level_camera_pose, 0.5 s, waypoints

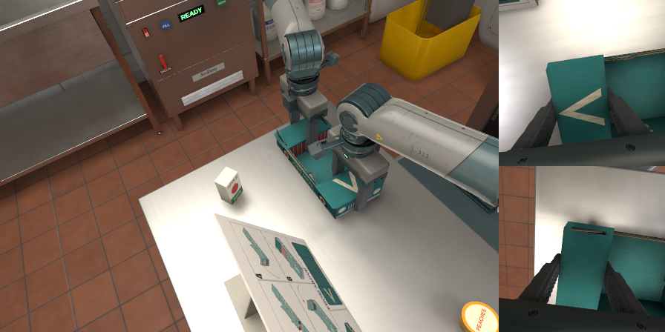R 47 665 578, -1 100 1, 45 2 -89, 64. L 133 671 405, 0 100 0, -45 0 89, 71. Camera 692, -11 80 59, 99 14 0
R512666395499600501545502411064 L533668351500600500455500589071

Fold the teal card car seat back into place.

R512669394500600500545500411059 L533668352500600500455500589066
